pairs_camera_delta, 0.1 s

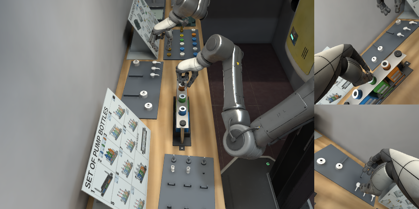R 22 -272 1239, 4 71 70, -100 0 6, 33, tips 15 26 134, 26 75 135, 7 75 135, -11 44 71. L 121 -88 1087, 2 71 70, 95 20 -22, 1, tips 17 -39 134, 17 -62 135, 7 -49 68, -11 -47 60. Base. Camera 1760, -4 -71 -70

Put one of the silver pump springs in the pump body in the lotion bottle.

R: position x=+0 y=+0 z=+0 rotation rx=+0.1 ry=+0.0 rz=+0.0 grip=+1 thumb thumb_x=+0 thumb_y=-1 thumb_z=+0 ring ring_x=+0 ring_y=+0 ring_z=-1 | L: position x=-8 y=-29 z=+35 rotation rx=+0.7 ry=-0.1 rz=+0.7 grip=-1 thumb thumb_x=+1 thumb_y=-8 thumb_z=-3 index index_x=+1 index_y=+7 index_z=-2 middle middle_x=+0 middle_y=+0 middle_z=+0 ring ring_x=+0 ring_y=+0 ring_z=+0 | base forward=+0 left=+0 turn_left=+0.0
